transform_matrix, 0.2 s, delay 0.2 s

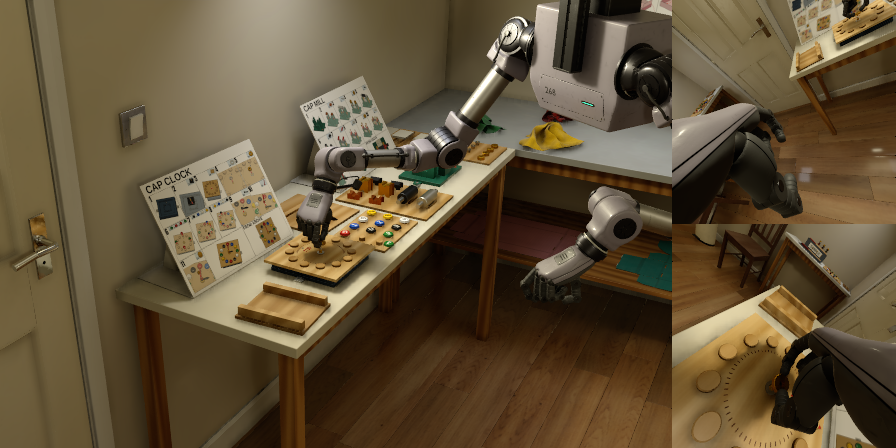R 574 -345 59, -1 -4 -100, 82 57 -3, 10, tips 15 28 109, 22 60 109, 5 45 63, -12 42 56, -28 40 51. L 420 330 173, 0 0 -100, -87 50 0, 28, tips 16 -17 109, 24 -76 110, 5 -43 74, -11 -40 65, -27 -38 59. Base. Camera 1546 1363 1037, -47 -78 -42, -86 51 0
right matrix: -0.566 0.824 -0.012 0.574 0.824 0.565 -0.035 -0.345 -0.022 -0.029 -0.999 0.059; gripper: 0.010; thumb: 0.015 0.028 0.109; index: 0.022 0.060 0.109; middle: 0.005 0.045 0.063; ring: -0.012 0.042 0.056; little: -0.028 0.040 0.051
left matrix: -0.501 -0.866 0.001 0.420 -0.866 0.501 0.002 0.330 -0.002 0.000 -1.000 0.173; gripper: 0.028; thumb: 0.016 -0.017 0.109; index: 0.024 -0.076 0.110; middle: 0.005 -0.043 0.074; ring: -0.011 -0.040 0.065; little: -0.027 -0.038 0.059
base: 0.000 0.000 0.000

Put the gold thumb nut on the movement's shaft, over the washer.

right matrix: -0.566 0.824 -0.012 0.574 0.824 0.565 -0.035 -0.345 -0.023 -0.030 -0.999 0.048; gripper: 0.000; thumb: 0.016 0.035 0.105; index: 0.021 0.053 0.106; little: -0.027 0.040 0.051
left matrix: -0.501 -0.866 0.002 0.420 -0.866 0.501 0.002 0.330 -0.002 -0.001 -1.000 0.173; thumb: 0.016 -0.018 0.108; ring: -0.012 -0.040 0.066
